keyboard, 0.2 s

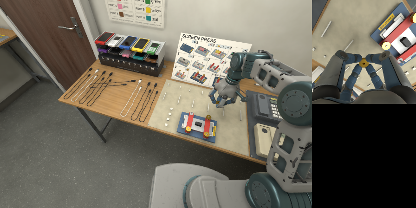R 339 589 452, 0 100 0, -93 0 37, 21, tips 0 -20 156, 19 0 157, 0 20 157, -21 0 157. Base. Camera 690, 0 80 60, 100 0 0

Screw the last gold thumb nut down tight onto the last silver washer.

> a32 r1 s6 q22 x14
